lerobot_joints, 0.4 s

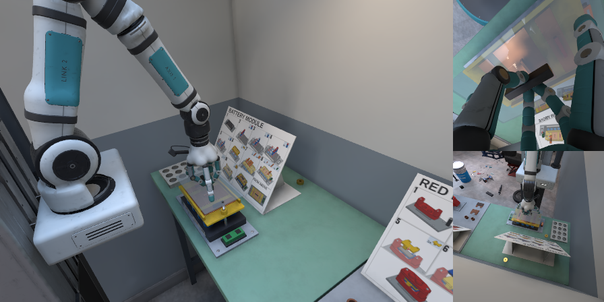R joints -11 14 139 0 27 9, 397 69 149, 0 0 -100, 100 4 0, 10, tips 0 -13 145, 91 -30 145, 7 10 146, -7 10 146, -89 -29 145. Torso joints 801. Base. Camera 161 -600 656, 38 78 -49, 87 -48 -10
{"j1.pos": -11.3, "j2.pos": 13.7, "j3.pos": 138.9, "j4.pos": 0.1, "j5.pos": 27.3, "j6.pos": 9.2, "grip.pos": 6, "thumb_x.pos": 0.0, "thumb_y.pos": -13.3, "thumb_z.pos": 145.5, "index_x.pos": 90.9, "index_y.pos": -29.6, "index_z.pos": 144.7, "middle_x.pos": 7.2, "middle_y.pos": 10.4, "middle_z.pos": 145.7, "ring_x.pos": -7.2, "ring_y.pos": 10.4, "ring_z.pos": 145.5, "little_x.pos": -89.5, "little_y.pos": -28.9, "little_z.pos": 144.8, "t1.pos": 801.3, "forward.pos": 0.0, "left.pos": 0.0, "turn_left.pos": 0.0}

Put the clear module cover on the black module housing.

{"j1.pos": -11.3, "j2.pos": 15.4, "j3.pos": 138.7, "j4.pos": 0.1, "j5.pos": 25.7, "j6.pos": 9.1, "grip.pos": 0, "thumb_x.pos": 0.0, "thumb_y.pos": 10.7, "thumb_z.pos": 128.5, "index_x.pos": 90.6, "index_y.pos": -29.6, "index_z.pos": 144.9, "middle_x.pos": -0.8, "middle_y.pos": -9.6, "middle_z.pos": 132.7, "ring_x.pos": 0.8, "ring_y.pos": -8.6, "ring_z.pos": 132.5, "little_x.pos": -89.2, "little_y.pos": -28.8, "little_z.pos": 145.0, "t1.pos": 801.4, "forward.pos": 0.0, "left.pos": -0.2, "turn_left.pos": 0.0}
